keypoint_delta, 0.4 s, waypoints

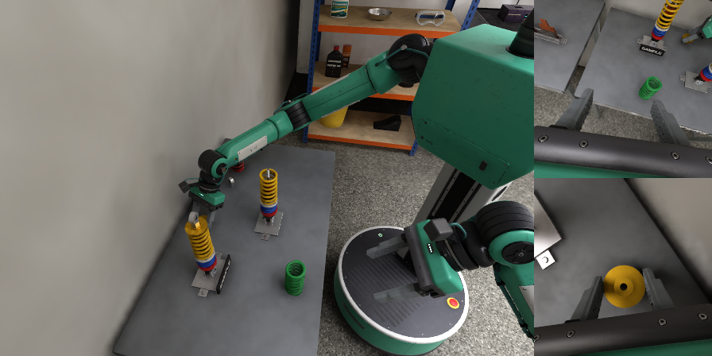R -229 788 604, -27 89 -36, -80 0 59, 52. L 194 508 266, -71 70 7, 10 0 100, 76. Base. Camera 1584, -1 70 71, 100 2 0

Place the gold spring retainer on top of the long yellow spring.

R533427514508500506515500480 L500500500 B500500500
